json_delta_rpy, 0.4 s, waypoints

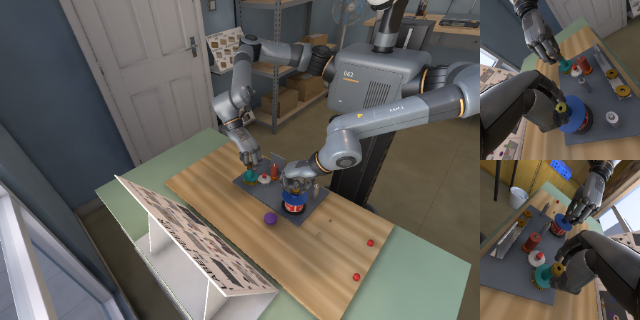R 570 -172 108, 0 0 -100, 17 99 0, 31, tips 16 23 123, 26 70 124, 6 70 124, -13 40 67. L 570 23 111, 0 0 -100, -28 96 0, 19, tips 16 -29 123, 25 -65 124, 6 -63 124, -13 -40 60. Base. Camera 1032 287 662, -52 -57 -64, -70 71 -6

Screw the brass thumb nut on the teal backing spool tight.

{"right": {"position": {"x": 1.0, "y": 0.6, "z": -0.5}, "rotation": {"roll": 0.2, "pitch": 0.2, "yaw": 37.5}, "grip": 0.23, "thumb": {"thumb_x": 0.0, "thumb_y": 4.0, "thumb_z": 0.0}, "index": {"index_x": -0.2, "index_y": -5.6, "index_z": 0.0}, "middle": {"middle_x": 0.0, "middle_y": -6.1, "middle_z": 0.0}, "ring": {"ring_x": 0.0, "ring_y": 0.0, "ring_z": 0.1}}, "left": {"position": {"x": 0.5, "y": 0.1, "z": 0.2}, "rotation": {"roll": -0.1, "pitch": 0.0, "yaw": -0.2}, "grip": 0.04, "thumb": {"thumb_x": 1.0, "thumb_y": -11.8, "thumb_z": -2.9}, "index": {"index_x": 0.0, "index_y": 5.6, "index_z": -1.4}, "middle": {"middle_x": 0.0, "middle_y": 7.0, "middle_z": -2.5}, "ring": {"ring_x": 0.0, "ring_y": -1.1, "ring_z": -2.8}}}
